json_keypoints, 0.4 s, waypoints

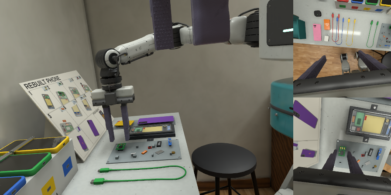R 505 -334 47, 0 0 -100, -97 24 0, 40. L 422 126 326, 0 0 -100, 0 -100 0, 128. Camera 494 344 313, -14 -97 -21, -98 16 -11
{"right": {"points": [505.1, -333.9, 166.7, 534.0, -341.1, 46.7, 475.5, -326.9, 46.8]}, "left": {"points": [421.5, 126.5, 445.8, 421.7, 52.4, 325.8, 421.6, 200.4, 325.7]}}

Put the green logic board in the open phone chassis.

{"right": {"points": [505.5, -333.3, 142.9, 534.5, -340.5, 22.8, 475.9, -326.5, 23.0]}, "left": {"points": [421.6, 126.5, 445.7, 421.8, 52.4, 325.8, 421.5, 200.4, 325.7]}}
